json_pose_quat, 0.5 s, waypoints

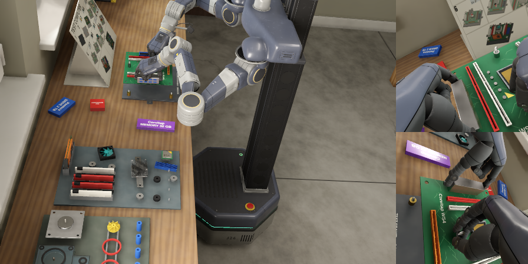R 405 -63 104, 0 0 -100, 58 81 0, 2, tips 16 38 124, 23 57 125, 6 53 124, -10 43 56, -22 41 51. L 452 45 110, 0 -26 -97, -100 0 0, 60, tips 14 4 125, 14 -96 125, 6 -45 63, -10 -43 56, -22 -42 51. Base. Camera 471 1700 1293, -12 -74 -66, -99 6 11
{"right": {"position": [0.405, -0.063, 0.104], "rotation": [0.001, -0.305, -0.952, 0.001], "gripper": 0.002, "thumb": [0.016, 0.038, 0.124], "index": [0.023, 0.057, 0.125], "middle": [0.006, 0.053, 0.124], "ring": [-0.010, 0.043, 0.056], "little": [-0.022, 0.041, 0.051]}, "left": {"position": [0.452, 0.045, 0.110], "rotation": [0.093, 0.703, -0.699, 0.092], "gripper": 0.060, "thumb": [0.014, 0.004, 0.125], "index": [0.014, -0.096, 0.125], "middle": [0.006, -0.045, 0.063], "ring": [-0.010, -0.043, 0.056], "little": [-0.022, -0.042, 0.051]}, "base": [0.000, 0.000, 0.000]}

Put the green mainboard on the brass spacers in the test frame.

{"right": {"position": [0.394, -0.070, 0.072], "rotation": [-0.010, -0.309, -0.951, 0.001], "gripper": 0.000, "thumb": [0.016, 0.061, 0.114], "index": [0.020, 0.041, 0.118], "middle": [0.006, 0.049, 0.122], "ring": [-0.011, 0.042, 0.056], "little": [-0.021, 0.041, 0.052]}, "left": {"position": [0.440, 0.036, 0.076], "rotation": [0.088, 0.699, -0.703, 0.099], "gripper": 0.045, "thumb": [0.014, -0.018, 0.127], "index": [0.017, -0.068, 0.126], "little": [-0.021, -0.042, 0.050]}}
